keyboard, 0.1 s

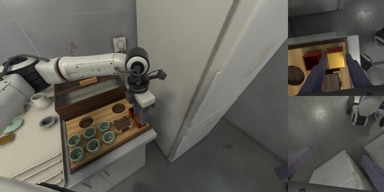R 358 274 37, 0 100 0, -97 0 24, 128. L -17 400 284, 0 100 0, 53 0 -85, 48. Base. Camera 1274, 0 69 72, 100 0 0

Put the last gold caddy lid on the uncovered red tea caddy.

L> r5 z6
